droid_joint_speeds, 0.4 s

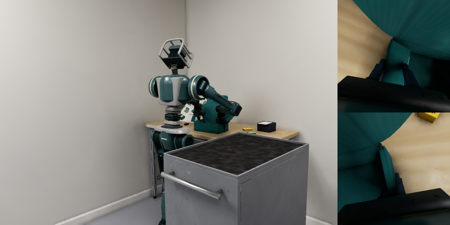R joints 49 33 -73 95 39 -75 59, 503 -132 22, 35 2 -94, 4 -100 0, 9. L joints 70 34 -94 103 -132 69 -99, 490 100 74, 39 -7 -92, 5 -99 10, 49. Torso joints 495. Base. Camera -1516 -1424 533, 71 69 -14, 70 -72 -3

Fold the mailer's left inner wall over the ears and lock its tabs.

[0.00, 0.00, 0.00, 0.00, 0.00, 0.00, 0.00, 1.00, -0.01, -0.15, -0.10, -0.14, -0.08, 0.16, 0.01, 0.61, 0.000, 0.000, 0.000, 0.000]
